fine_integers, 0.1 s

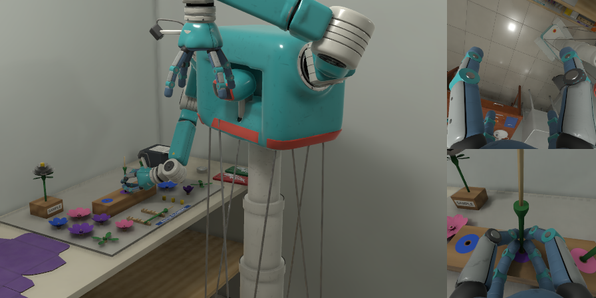R 204 -547 890, 52 -79 -33, -73 -20 -66, 10, tips 0 -11 123, 12 0 122, 0 12 123, -12 0 123. L 424 313 1393, 0 0 -100, 0 -100 0, 126, tips 0 73 123, 73 0 123, 0 -73 123, -73 0 123. Base. Camera 1009 1225 1590, -55 -78 -29, -82 57 0
20396,-54662,89017,15672,-19043,17338,950,0,-1100,12272,1165,0,12191,0,1191,12267,-1153,0,12275,42397,31307,139337,31410,9,-22,12610,0,7272,12312,7280,0,12308,0,-7278,12309,-7279,0,12308,0,0,0

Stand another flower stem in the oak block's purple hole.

20391,-54748,88582,15814,-19158,17053,719,0,-979,12176,1060,0,12173,0,958,12175,-941,0,12184,42383,31313,139341,31411,9,-48,12610,0,7273,12312,7281,0,12308,0,-7278,12309,-7280,0,12308,10,0,4
